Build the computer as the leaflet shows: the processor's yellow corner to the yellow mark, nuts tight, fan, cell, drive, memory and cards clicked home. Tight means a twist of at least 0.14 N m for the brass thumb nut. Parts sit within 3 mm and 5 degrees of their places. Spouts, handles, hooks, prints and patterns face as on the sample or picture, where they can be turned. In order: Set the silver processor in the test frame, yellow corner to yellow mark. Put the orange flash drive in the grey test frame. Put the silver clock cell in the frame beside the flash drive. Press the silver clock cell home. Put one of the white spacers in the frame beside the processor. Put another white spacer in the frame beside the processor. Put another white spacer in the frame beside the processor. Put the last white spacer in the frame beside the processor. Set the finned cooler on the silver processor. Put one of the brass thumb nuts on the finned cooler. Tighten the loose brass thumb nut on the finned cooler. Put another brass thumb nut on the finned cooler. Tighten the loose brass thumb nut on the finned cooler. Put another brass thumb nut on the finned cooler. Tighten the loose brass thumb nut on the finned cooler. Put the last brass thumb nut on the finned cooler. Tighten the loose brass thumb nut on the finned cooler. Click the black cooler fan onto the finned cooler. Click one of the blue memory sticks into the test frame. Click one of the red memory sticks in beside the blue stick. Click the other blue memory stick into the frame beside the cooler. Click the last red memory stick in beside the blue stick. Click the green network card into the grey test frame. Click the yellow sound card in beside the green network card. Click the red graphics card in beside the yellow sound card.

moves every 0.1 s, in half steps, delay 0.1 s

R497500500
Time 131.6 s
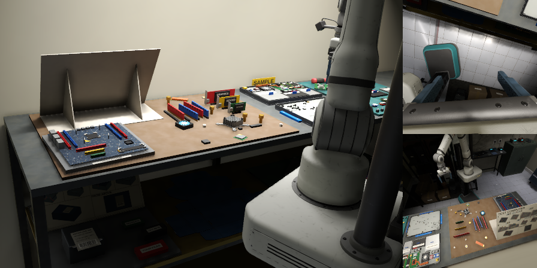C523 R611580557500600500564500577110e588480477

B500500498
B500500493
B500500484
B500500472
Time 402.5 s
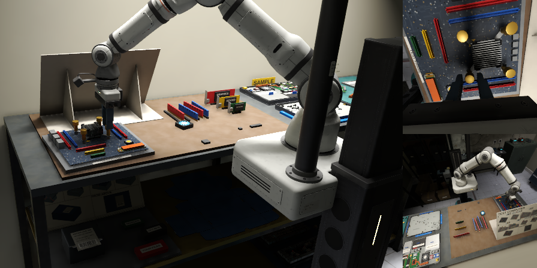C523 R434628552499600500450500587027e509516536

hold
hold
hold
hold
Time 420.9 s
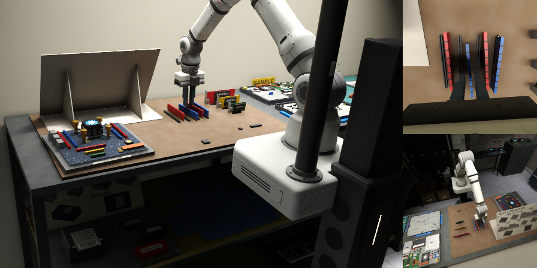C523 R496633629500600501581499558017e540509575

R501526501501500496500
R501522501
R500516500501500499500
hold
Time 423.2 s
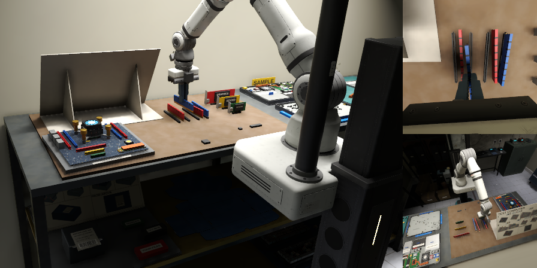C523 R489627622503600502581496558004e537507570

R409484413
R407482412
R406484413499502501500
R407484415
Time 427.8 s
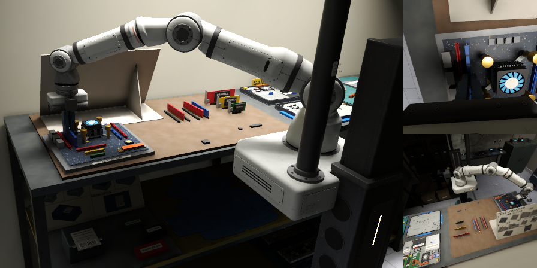C523 R405633546499600500583501555004e492546533

R500524500
R500510500
R500502500
R501498501
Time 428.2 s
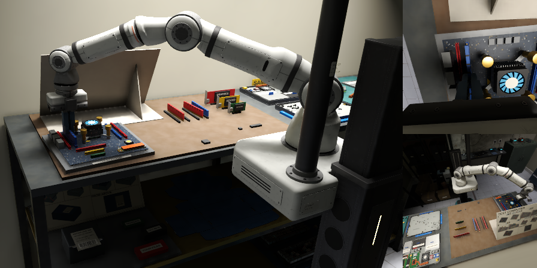C523 R405633546499600500583500555004e493545533

R501496501
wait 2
R501496501499500499510
R501496501499500499507
hold
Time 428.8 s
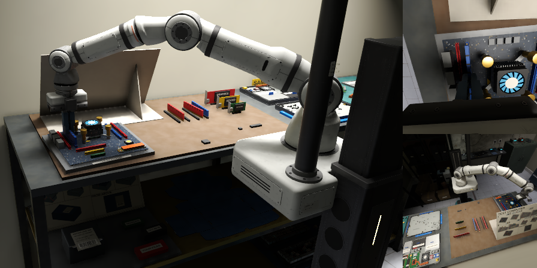C523 R405633546499600500583500555004e493544533

hold
R501494499
R500484497
R504468501
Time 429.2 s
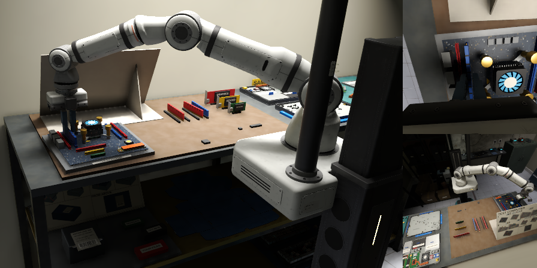C523 R405632546500600500583500555011e493544533

R509454506
R521456518
R539474535
R559490555
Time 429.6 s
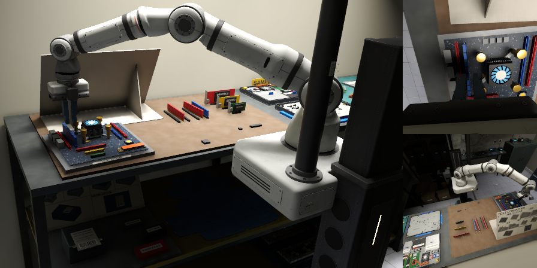C523 R407623548500600500583500555011e495538533

R576498569500498500500
R587500577
R591502581
R591502581501498499500
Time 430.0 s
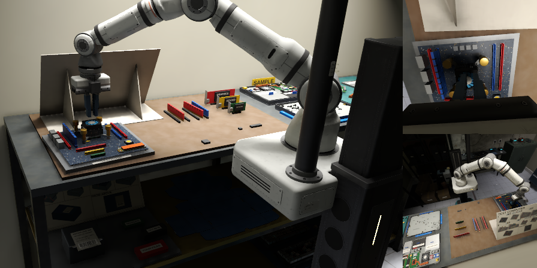C523 R422622561500600500583501556011e504524540

R591502581
R591500581
R593500582500498500500
R593502582
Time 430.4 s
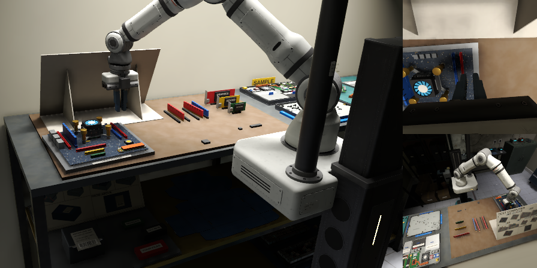C523 R442623579500600500582500557011e515514548

R591502581
R591502581
R591502581501498499500
R591500581
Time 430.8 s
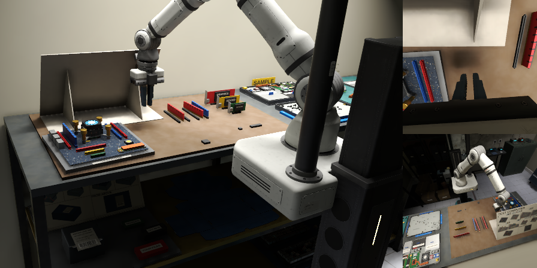C523 R462623596499600500582501557011e526507557

R589500581
R584502580500498500500
R580504578
R574506578
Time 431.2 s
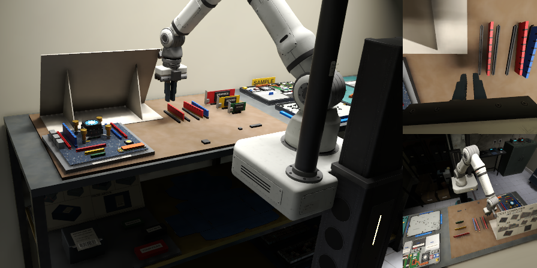C523 R481623614499600500581501559011e535505565

R569508581501498499500
R559510577
R547512569
R533518549
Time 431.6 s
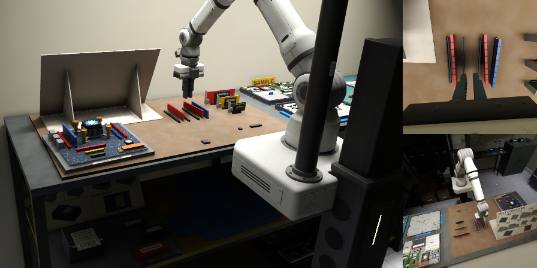C523 R496625631499600500580501560011e542507574

R519526527
R506526511
R503520503
R500510500500498500500
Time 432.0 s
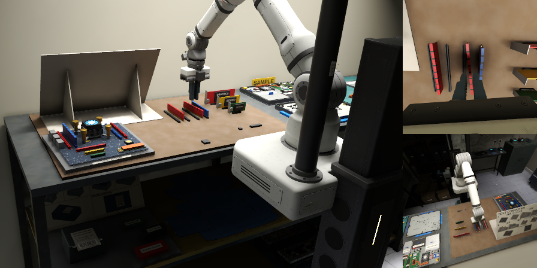C523 R501630638500600500580500560011e543511580

R500504500
hold
hold
hold
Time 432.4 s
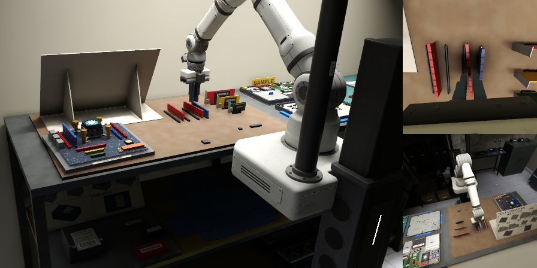C523 R501632638500600500580500560011e543512580

R500506497501502499500
R500514497503502497500
R499524499
R500526500501500499500
R500522500501500499500
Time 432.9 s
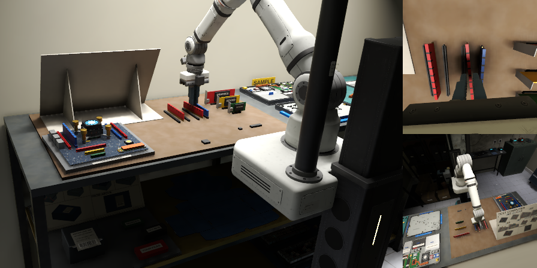C523 R501635638501600501580499560011e542513581

R500514500
R500508500
hold
hold
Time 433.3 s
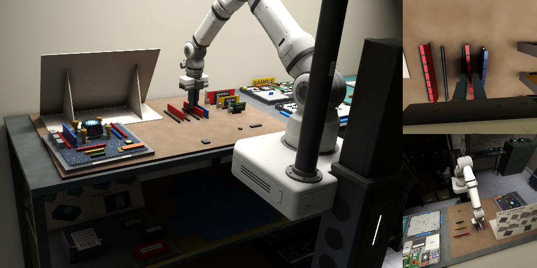C523 R501638638502600502580498560011e540515582

R501500499500500500488
hold
hold
hold
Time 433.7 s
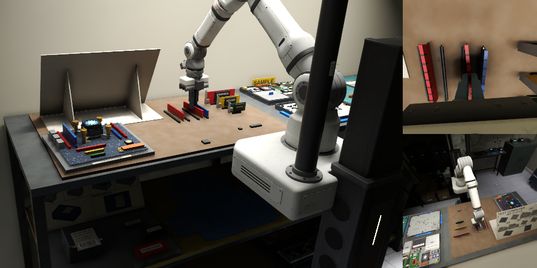C523 R501638638502600501580498560005e540515582

hold
hold
R500486500
R500472500
R497456494
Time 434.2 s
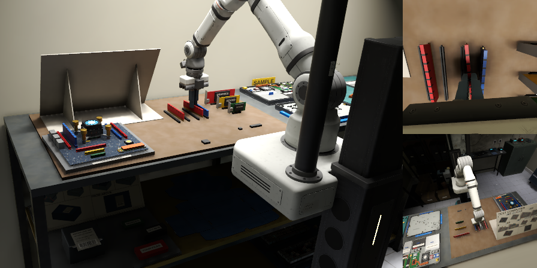C523 R501637638502600502580498560004e541514582

R489446486
R476450468
R461460448
R446464430
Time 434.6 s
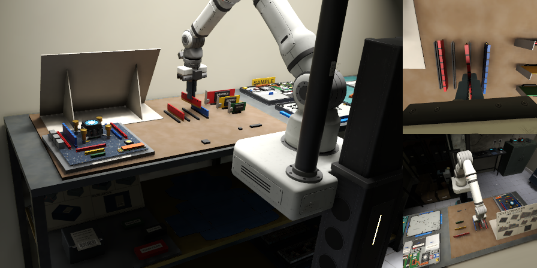C523 R497627633501600502580498560004e542509577

R434462416500502500500
R427462409499502501500
R424466409
R421476412499502501500
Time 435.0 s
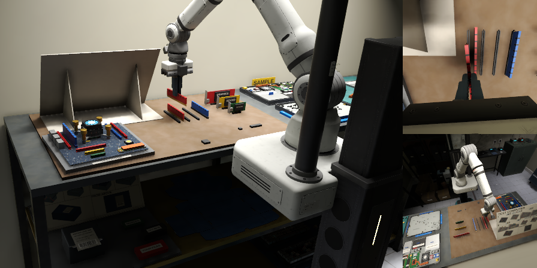C523 R483619615501600502581498559004e538503565

R414484413
R410492415
R407498418499502501500
R406502419
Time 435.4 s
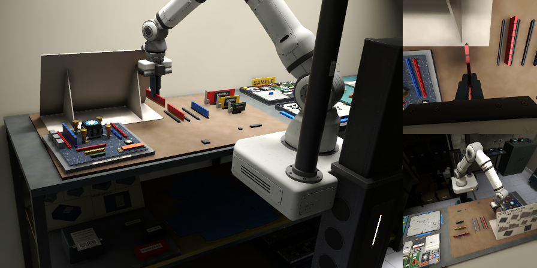C523 R464616597501600502581498558004e530503556

R406502419
R406502419499502501500
R406502419
R406500419
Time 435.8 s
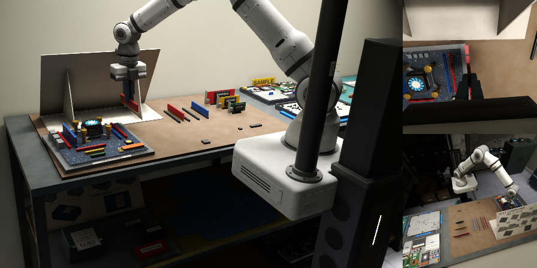C523 R443616579501600501582499557004e519509548

R406500419
R406502419499502501500
R406502419
R407502420
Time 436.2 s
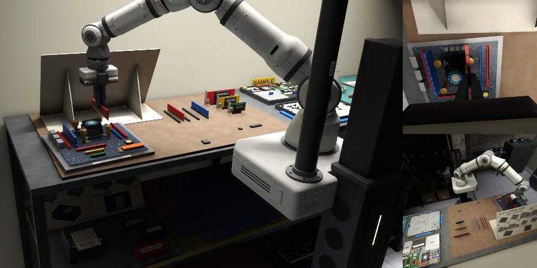C523 R423617562501600500583499556004e507520541

R412504422499502501500
R423510433
R437516447
R459528465
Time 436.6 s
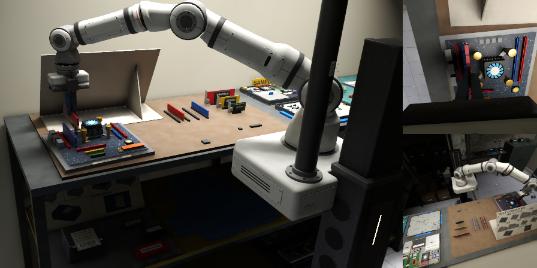C523 R405618546501600500583499555004e496537533

R479536482
R491538494
R499534499
R500524500
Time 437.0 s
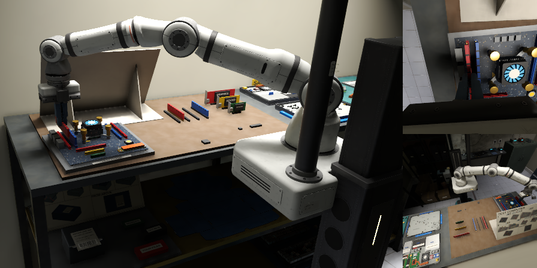C523 R400626543501600500584500555004e491549531

R500514500
hold
hold
hold
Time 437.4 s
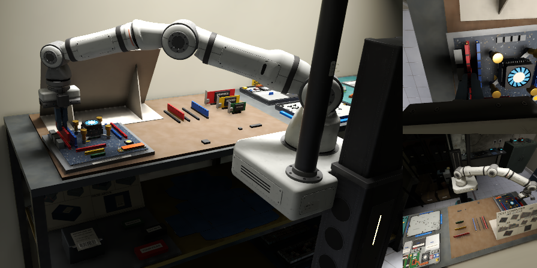C523 R400629543500600500583500555004e491550531

R500502500501500501500
R500508500
R501510501
R501510501
R501510501
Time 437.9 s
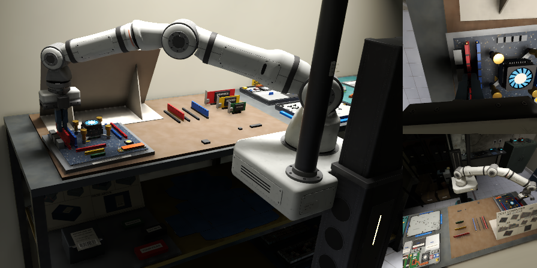C523 R400630543500600500583500555004e491550531

R500512500
R500516500
R500524500
R500536500
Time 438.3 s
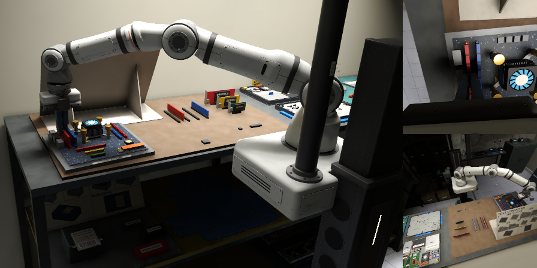C523 R401631543499600500583500555004e491551531

R499544501
R499546501
R500550500
hold
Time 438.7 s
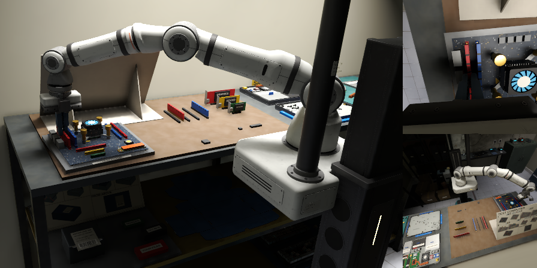C523 R401633543499600500583501555004e490552531

hold
R500546500
R500538500
R500524500
R500512500
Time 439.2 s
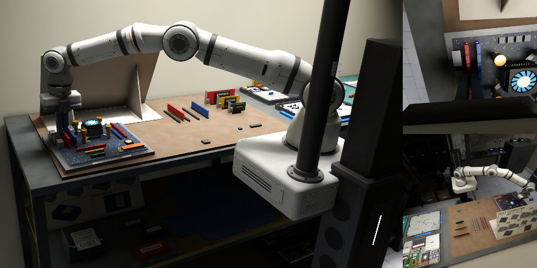C523 R401633543499600500583501555004e490552531

R500504500
R500498500
hold
hold
R500498500499500499510
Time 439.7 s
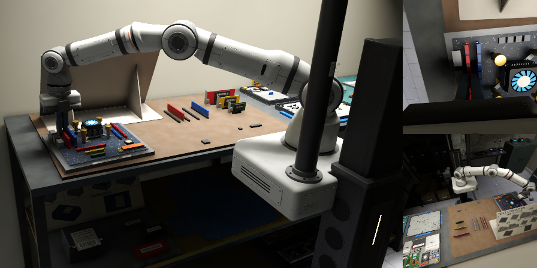C523 R401633543500600501584500555004e491551531

R500498500499500499507
hold
hold
R500492500
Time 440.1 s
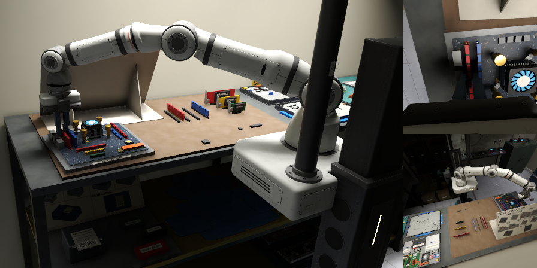C523 R400632543500600501584500555011e490551531

R500480500
R503464503
R510454507
R524458521500502500505
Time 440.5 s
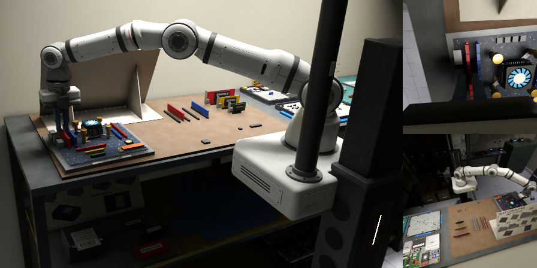C523 R401628543500600500584500555011e491549531

R546476539
R566492559
R581500574
R591502581
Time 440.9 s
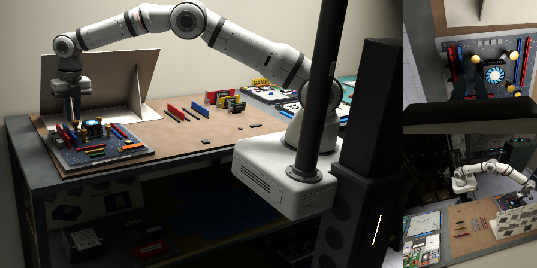C523 R410623551500600500584500554016e497535535

R594504584500502500500
R596504585
R596502585
R596502585
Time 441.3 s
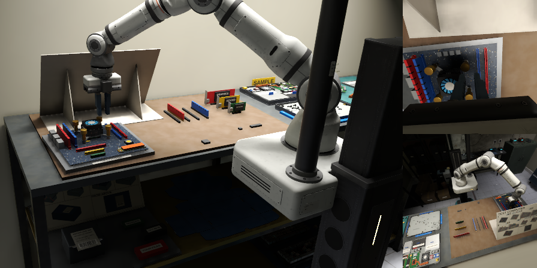C523 R430623569499600500585500553016e508520544

R594502584501502499500
R593502585
R593502585
R596504585
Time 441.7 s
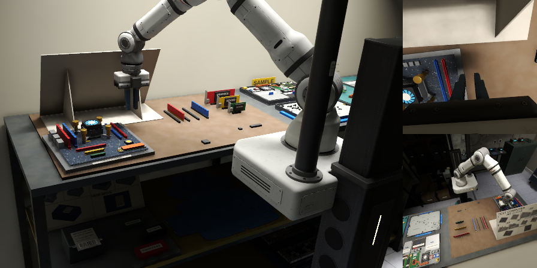C523 R450624587500600500585500553016e519511553

R596504585500502500500
R593502585
R593502585
R594504584500502497500
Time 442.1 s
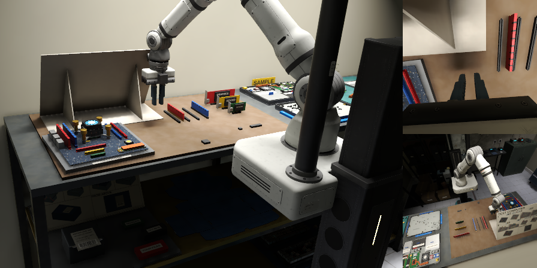C523 R471624606499600500585501552016e530507562

R594502584
R594502584
R593502585
R584504577501502499500
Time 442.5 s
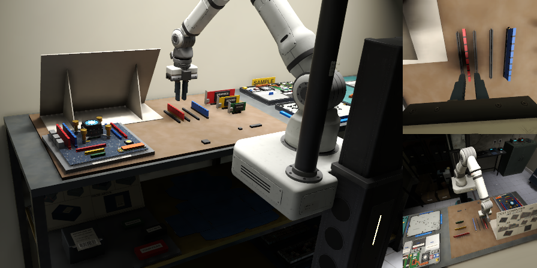C523 R491625624500600500586500551016e539506571

R570504563
R549510545
R529522525
R511526511
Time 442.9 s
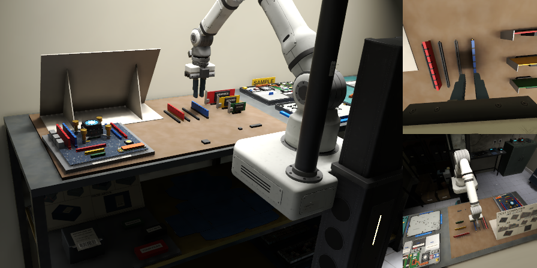C523 R507626638500600500586500551016e547507578

R503520503
R500512500
hold
hold
